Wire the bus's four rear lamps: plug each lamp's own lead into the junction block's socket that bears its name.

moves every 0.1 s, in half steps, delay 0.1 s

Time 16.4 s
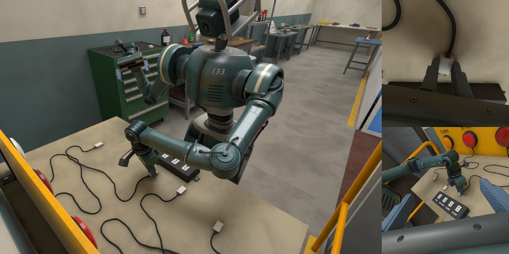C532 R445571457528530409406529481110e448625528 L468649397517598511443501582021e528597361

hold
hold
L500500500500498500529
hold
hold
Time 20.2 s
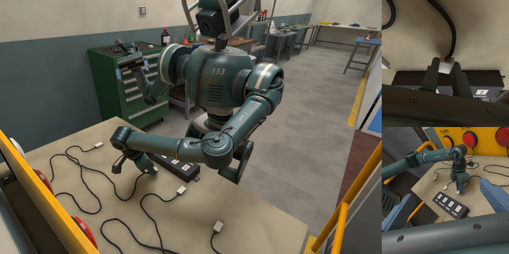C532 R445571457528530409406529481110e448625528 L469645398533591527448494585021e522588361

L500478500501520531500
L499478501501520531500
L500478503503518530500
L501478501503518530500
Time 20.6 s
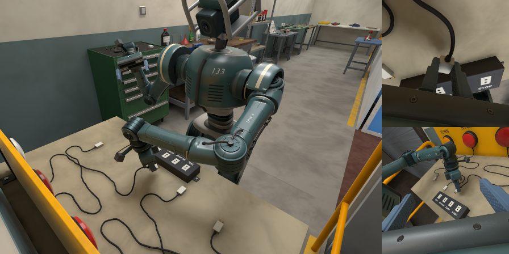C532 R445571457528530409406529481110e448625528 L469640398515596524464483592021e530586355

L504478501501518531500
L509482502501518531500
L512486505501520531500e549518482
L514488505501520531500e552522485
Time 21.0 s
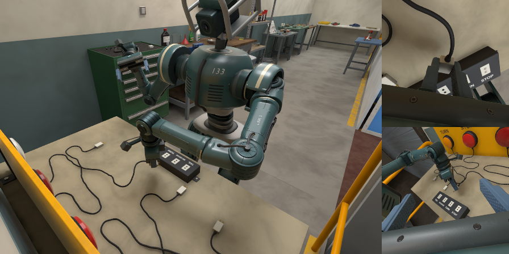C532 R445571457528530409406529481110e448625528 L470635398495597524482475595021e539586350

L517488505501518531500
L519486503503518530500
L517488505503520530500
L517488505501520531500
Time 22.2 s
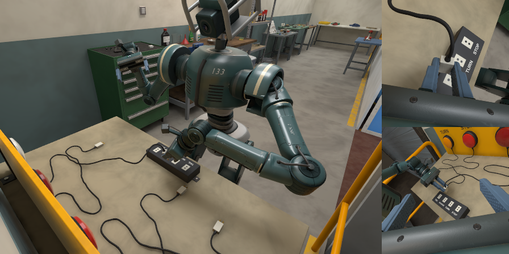C532 R445571457528530409406529481110e448625528 L482628403446574541542481589021e578594346

L525504517501520531500
L523506519501520528500
L522506517501518528500
L519508512502514524500
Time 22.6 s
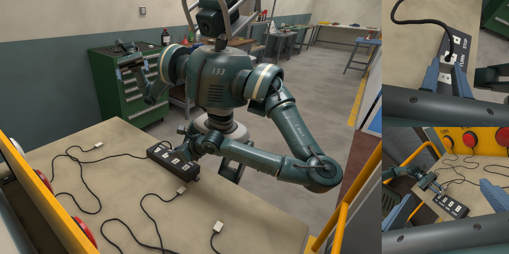C532 R445571457528530409406529481110e448625528 L487628407437559550557492581021e591596349

L514512508501508517500
L506514505500504508500
L503512503500502503500
hold
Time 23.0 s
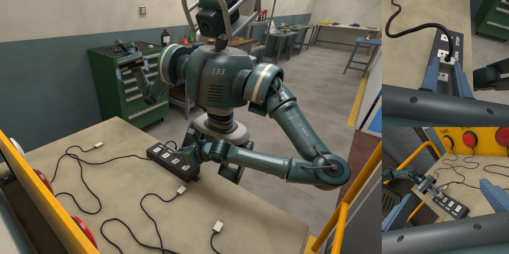C532 R445571457528530409406529481110e448625528 L490631409433550555564500577021e597597351

hold
hold
hold
L497504500
L496510502
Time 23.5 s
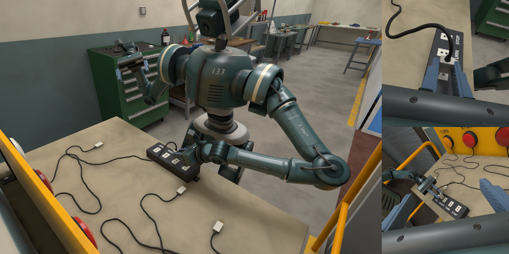C532 R445571457528530409406529481110e448625528 L490632409433550555564500577021e597597351

L497514500
L499516499
L500514500
L500512500
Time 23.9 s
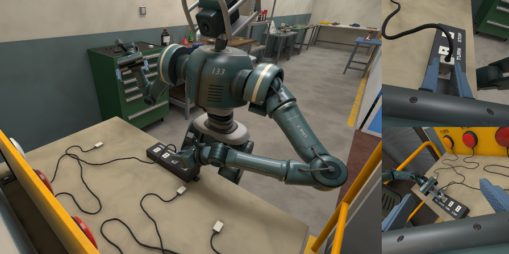C532 R445571457528530409406529481110e448625528 L490635409434550555564500577021e596598352

L500512500
L500516500e499498499
L501520499
L501520499
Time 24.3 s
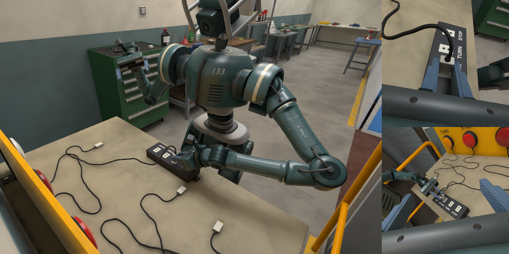C532 R445571457527530409406529481110e448625528 L490636409433549556564500577021e596598352

L501526499
L501528499
L501528499
hold
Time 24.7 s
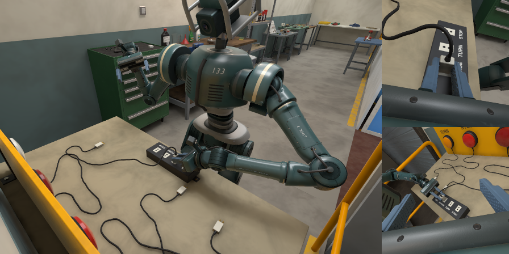C532 R445571457528530409406529481110e449625528 L490638409432548556564500577021e597599352

hold
hold
L501514499
L501508499
L500502500
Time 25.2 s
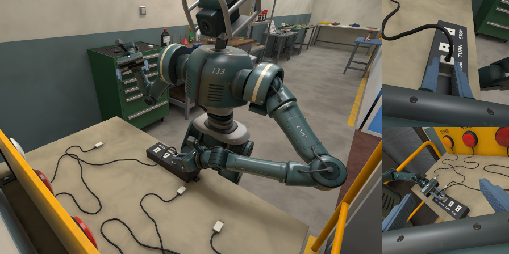C532 R445572457527530409406529481110e449625528 L490638409433548556564500577021e597599352

L500498500
L500496500
hold
hold
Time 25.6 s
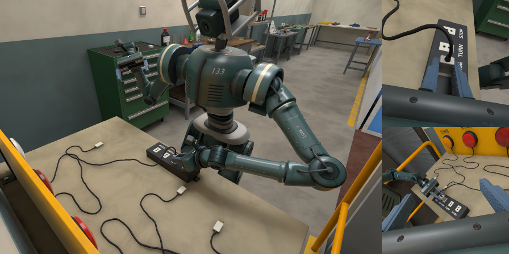C532 R445571457528530409406529481110e448625528 L490638409433550555564500577021e596599352

R500500500500500500460 L500498500500500500529
R500500500500500500460
R500502500500500500460
R500502500500500500460
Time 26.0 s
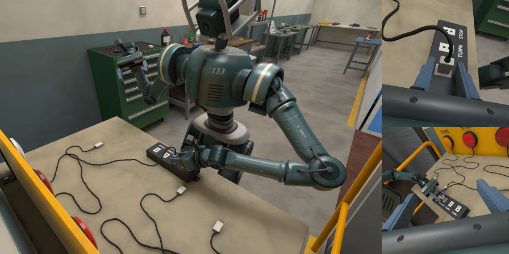C532 R445571457528530409406529481096e448624528 L490637409433550555564500577040e596599352

R500500500500500500460 L506498497
R500500500500500500467 L512490490
L523476481
L531464472500498497500
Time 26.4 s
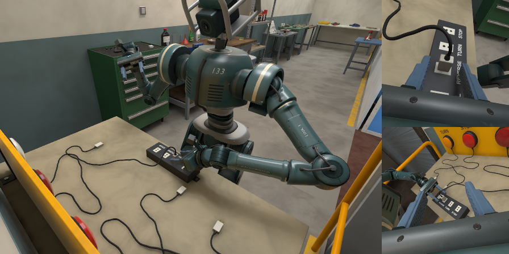C532 R445571457528530409406529481060e448625528 L492636407433550555564500577050e597597352

L531456466502492491500
R500500497 L525454466502488486500
R489508482503500500500 L518458468503484479500
R480518460506502500500 L513464468505478474500
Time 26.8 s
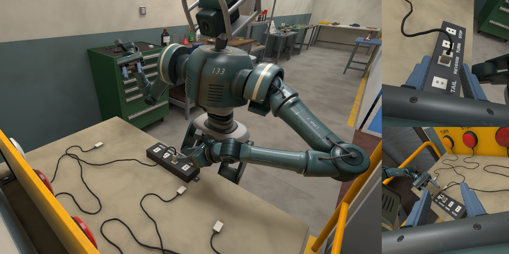C532 R445572457528530409406529481049e448625528 L498626400434555551558494581050e606588352

R469528433508502500500 L510466468503476473500
R459536414510504498500 L510468468503476473500
R455542404513504498500 L511474467504476471500
R457544401517506499500 L511482461504476471500
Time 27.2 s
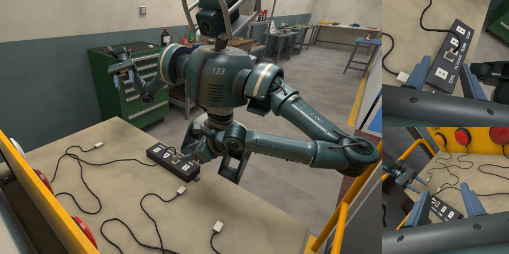C532 R437578441527535410406532484049e443621528 L501618393438567541540481590050e607582351

R476544402521508500500 L514492458505478474500
R493544404525508499500e421432479 L516502455505478474500
R510540415528508499500e421430465 L516506455503478476500
R521534433530510497500e433444446 L514508458503480476500
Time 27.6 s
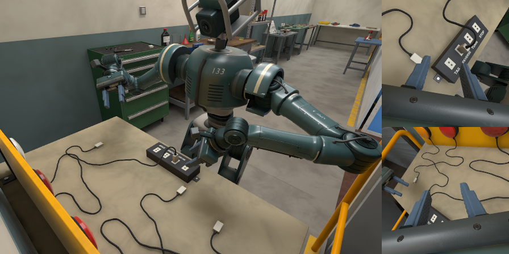C532 R435589418524552418406535495049e424605523 L504617382447578533516472594050e607578350

R528532439532512497500e448482406 L517508458503480476500
R533532435535512497500e458500372 L516508455505478474500
R539532430535510497500e466492366 L518508451503476473500
R544532434535510497500 L518508451503476473500
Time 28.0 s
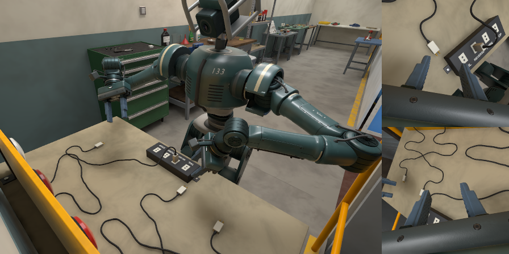C532 R441595406520569430407536509049e416603506 L507619374457586528497468595050e606577349

R553528442535510497500 L519508452503478473500
R566526449538508497500 L519508452503478473500
R574524454538508497500e513474376 L519508452503476473500
R580520457535510497500e512450389 L519506452504476471500
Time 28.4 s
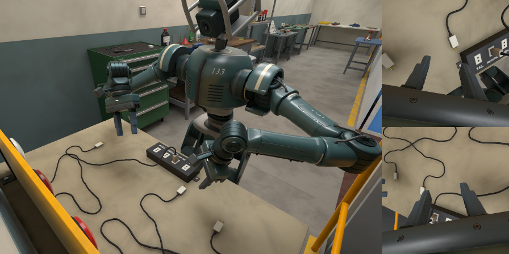C532 R454602393518585451409533525049e414600477 L512621363471593524474468591050e603576348

R580520457535510497500e511430399 L521506454504476471500
R579520458537510496500e521430403 L521506454503476473500e481490491
R577520457537510496500e534440406 L519508455503476473500
R576524458535508494500e549454412 L518508454503478473500
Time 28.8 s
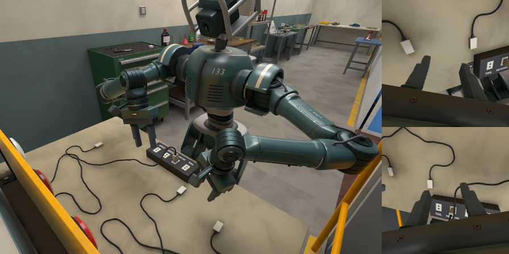C532 R471607384517596476412526540049e418587453 L516622353487596523451473583050e599575346

R568534464535508494500e556480424 L517514458503478473500
R557548471534508496500e555488437 L517520464503476473500
R544562478532508497500e549492450 L516528468503476473500
R535572483532510497500 L514536472504476471500
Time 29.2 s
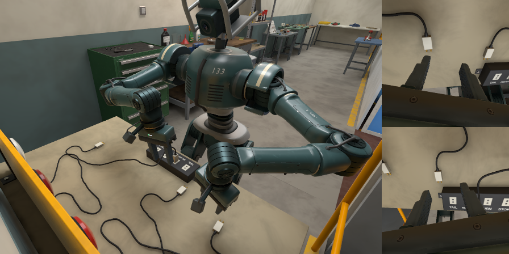C532 R485616377518598501415515551049e429580436 L520626344503597525433483572050e593574344

R529576486531510496500 L512540478503478473500
R529576489531508496500 L510540480502480474500
R525562490527506497500 L509532484502482480500
R517544494518504498500 L508522488502486486500
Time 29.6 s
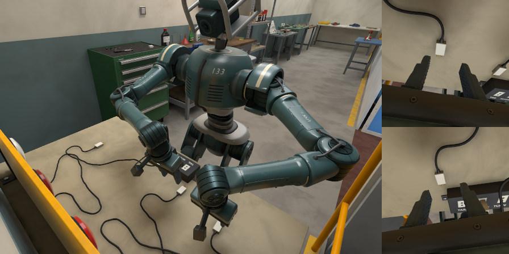C532 R492632374521595524419503559049e441584427 L523634339517594529420496559050e587577342

R508524497510502498500 L503512494501492493500
R503510497503502500500 L501504499500498497500
R501502499
L500500500
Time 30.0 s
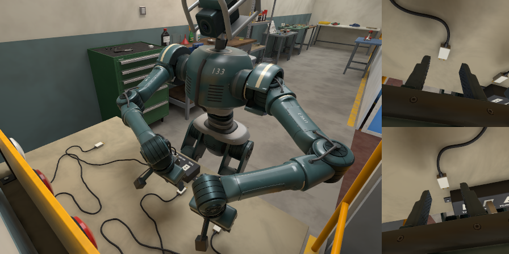C532 R494637373522593530420500561049e448586424 L523636338520593531417500555050e584578342

hold
R501504501501500499500 L500502500503500497500
R507514507504500496500 L503506503507500495500
R515526514508500494500 L503512506514500491500
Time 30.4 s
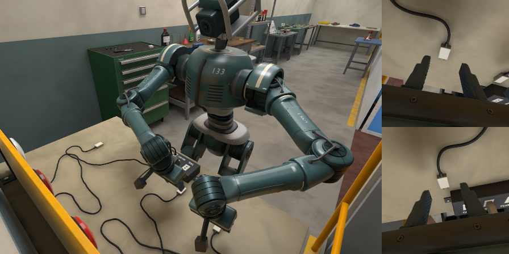C532 R494637374523592531420500561049e447587424 L523637338522592533417500555050e584578342

R522538517511498491500 L506518508522500485500
R523544519512498490500 L507522510528502482500
R516540515510500493500 L509524511528502482500e456508498
R509530508506500497500 L509522511528500482500e457502499
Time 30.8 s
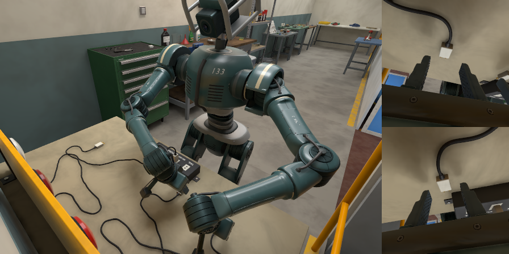C532 R498646377529588538420500560049e450592425 L525641340532582548417500556050e577581342

R504520504503500497500 L507520507525500482500e453506501
R500512500501500499500 L506524505522500485500e455508502
L504524504515500489500e465508503
R500500500 L503520503510500493500e470508503
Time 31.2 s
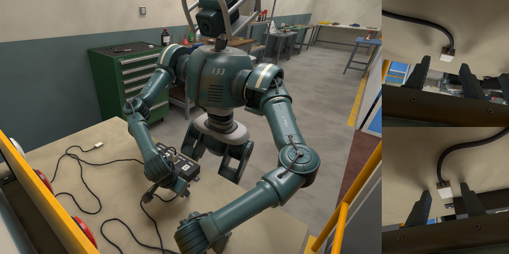C532 R499649378530587540420500560049e452594425 L526646342541568561417500556050e567583342

L501516501e482504502
L500510500501500499500e489502500
L500504500
hold
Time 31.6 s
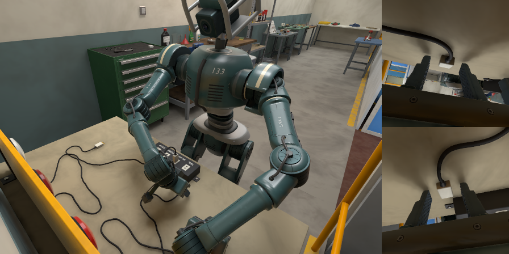C532 R499649378530587540420500560049e452594425 L527649342543564564417500556050e563584342

hold
hold
R499504499500500500460 L499502499500502500460
R499506499500500500460 L500502497500502500460
R500506500500500500460 L500502497500502500460e493494499
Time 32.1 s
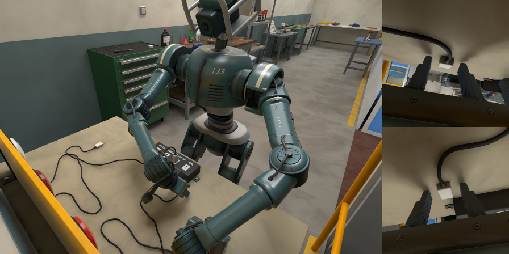C532 R499650378530587540420500560039e453594425 L526649342543564563418500557036e562584342

R500502500500500500461 L500502500500500500464
hold
L500500500
hold
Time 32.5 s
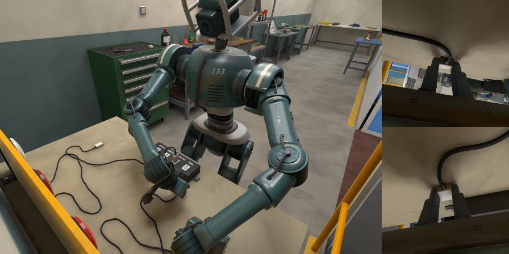C532 R499650378530587540420500560021e453595425 L526649342543564563418500557021e562583342

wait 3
R500494500 L500494500
R499484501497498500500 L500486500500502503500e506484497
R496472504492496500500 L500478503499506507500
R493464507486492498500 L497472506499510513500
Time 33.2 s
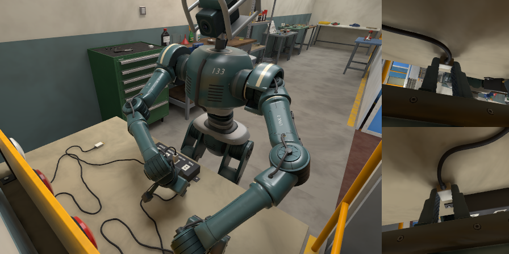C532 R499648378530587539419501559021e452594425 L526647342543565562418499558021e562582342

R490460507481486497500 L495470506498514520500
R488456510476480497500 L493470507495518526500
R488454513471478496500 L495472509496520529500
R486454515470480497500 L492474509497520527500
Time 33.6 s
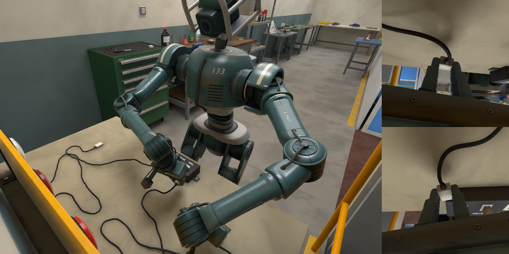C532 R497639380528592527413512548021e443591429 L525641343539573556427488567021e568576341

R485454513470480497500 L492472509498522528500
R486454512471478496500 L492472509497522530500
R489454512471478496500 L492474509496520529500
R488456513473480497500 L491476510497520527500
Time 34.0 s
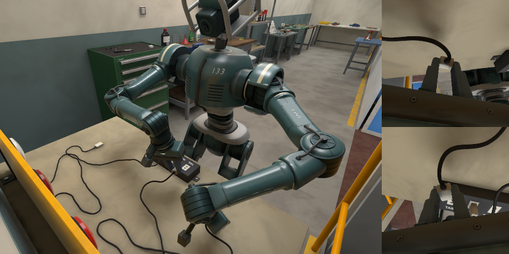C532 R494628383528596510407524529021e433588435 L524635345530582548443475578021e576572340

R488454513471480496500e469498531 L489478512496522529500
R488454513470478497500e469494531 L491480513496522529500
R488454513470480497500e469492534 L491482516497520527500
R486456515471480496500 L489484515498520528500
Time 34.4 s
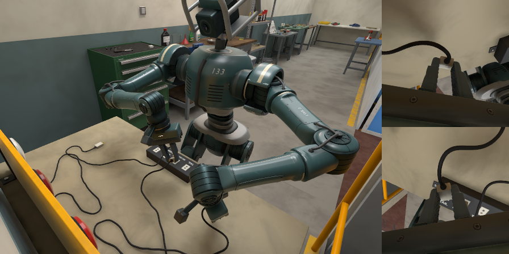C532 R491618386530595493405530508021e425586442 L521630348519589541463468587021e583570341

R481466518471478496500 L489484515497522530500
R477476519471478496500 L491484516496522529500
R470484521471480496500 L488482516496520529500
R464492524471480496500 L488482516496520529500
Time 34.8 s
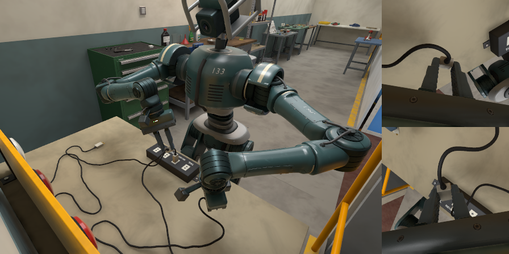C532 R486611390535591477407533486021e418586452 L519626351505593536485465592021e590569342

R462496527470478497500 L489482517496522529500
R463496529470478497500 L491484516497522527500
R466498528471480496500 L489482515498522528500
R473504529473480497500 L489482517498520528500
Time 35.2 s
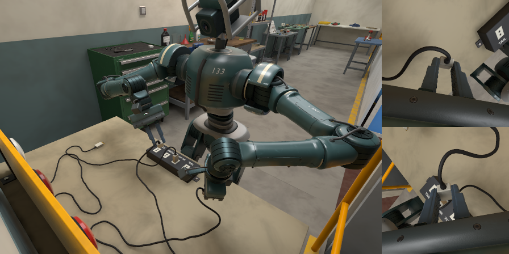C532 R478610396543583463412530464021e412590470 L517623355491594534508467594021e596569344

R483512533473478497500 L489482517497518527500
R493518537470478497500 L491484513497518524500
R506526541470480497500 L493488510497514519500
R515534543471478496500 L495492509499508513500
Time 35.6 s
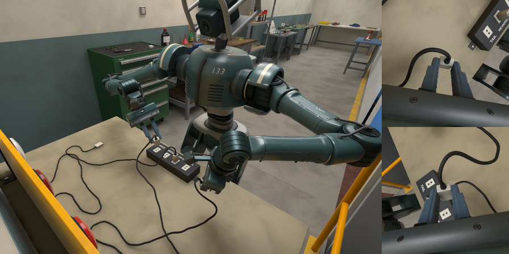C532 R475613404551572453419522445021e410593489 L515619358477591534527473592021e601569346

R517536543471478496500 L497496503500504506500
R516538542470478497500
R514544538470478497500 L500500500
R513550533473480497500
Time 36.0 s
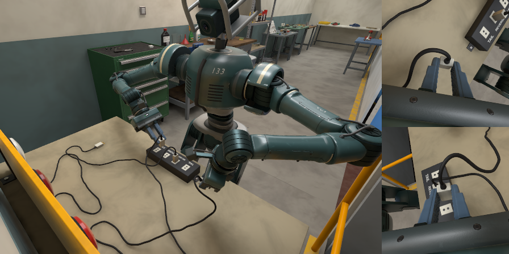C532 R479621413561559448430510429021e413596508 L514618359475591534531474592021e603569347

R510548525480484498500
R506544517486488498500
R505532507492494500500
R501518501497498500500
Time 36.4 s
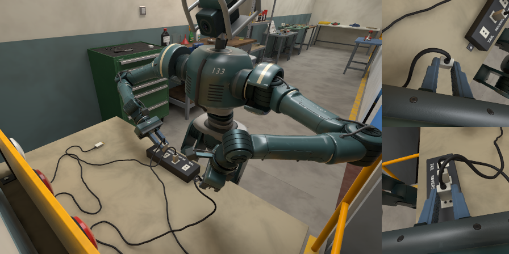C532 R481630418568550446438501422021e417597517 L514618359475591534531474592021e603569347

R500508500
hold
hold
hold
R501498501499502501500
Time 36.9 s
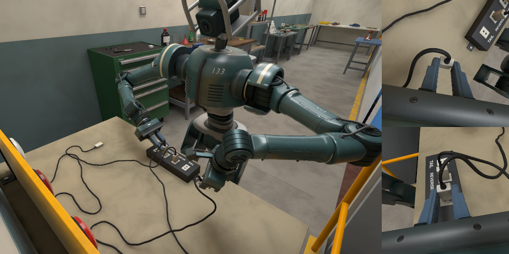C532 R481632418568550446438501422021e417598517 L514618359475591534530474592021e603569347

R504498501
R503502503500502500500
R500504500
R500508500
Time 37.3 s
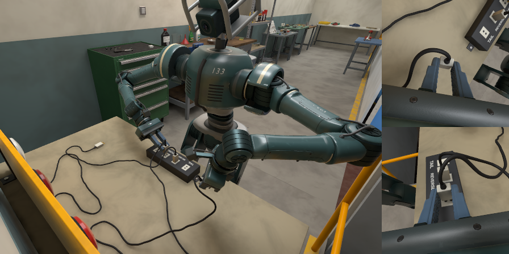C532 R481632418567550445437500422021e417598518 L514618359475591534530474592021e603569347

R500510500
R500512500
R500512500
R499516501
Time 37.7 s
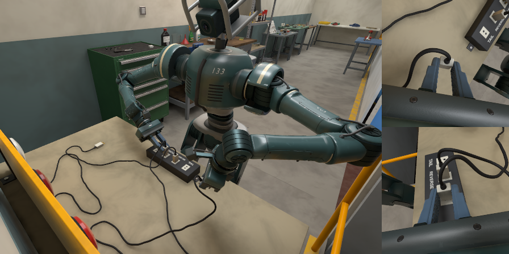C532 R481634418567550445437500423021e418599518 L514618359475591534530474592021e603569347

R499518501
R499520501
R499522501
R499520501
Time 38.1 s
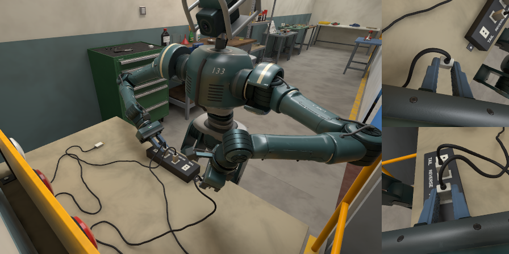C532 R481635418567549444437500423021e418599518 L514618359475591534530474592021e603569347

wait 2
R499510501
R499504501
R499500501
R500496500
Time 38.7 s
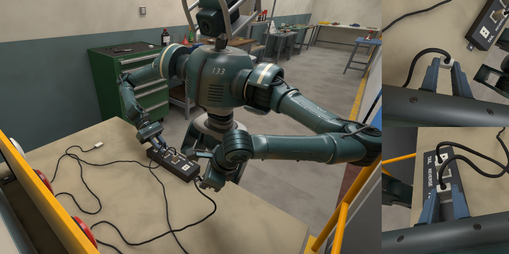C532 R482636418567549445437500423021e418599518 L514618359475591534530474592021e603569347

hold
hold
R500498500499500499529
hold
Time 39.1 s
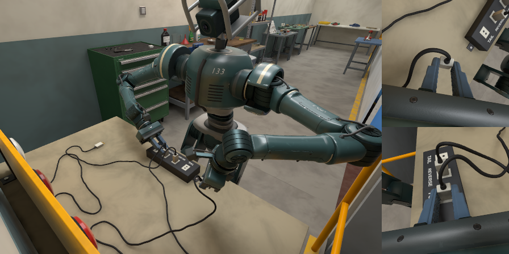C532 R482636418567550445437500423021e418599518 L514618359475591534530474592021e603569347

R500500500
hold
R494496503
R488488510
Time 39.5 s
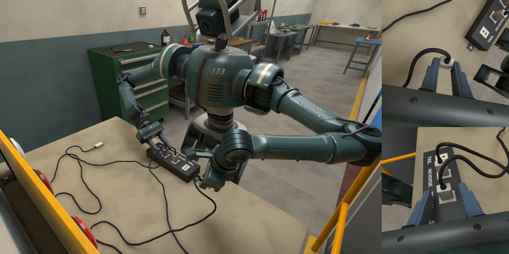C532 R482636418567550445437500423049e418599518 L514618359475591534530474592021e603569347

R477474519501500501500
R466460526504502501500
R459454524510508501500
R456452519514512502500
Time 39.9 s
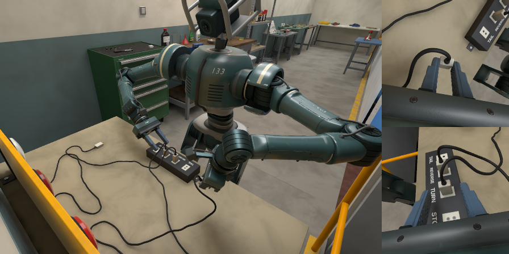C532 R476631421566551445436501423050e417592523 L514618359475591534530474592021e603569347

R455454513521518503500
R456460506526522502500
R455466505528524502500
R454470506529524504500
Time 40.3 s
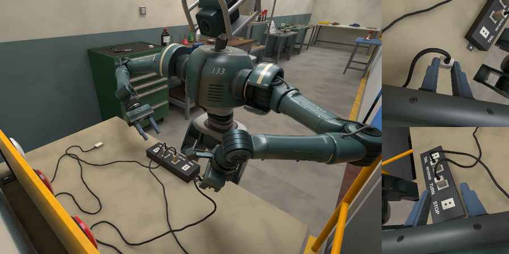C532 R467621425558561446427511433050e416581527 L514618359475591534530474592021e603569347

R451480506529522504500
R445492507527522503500 L497500503
R442502507528524502500 L488496510500502503500
R441508508530524503500 L473492524499504504500
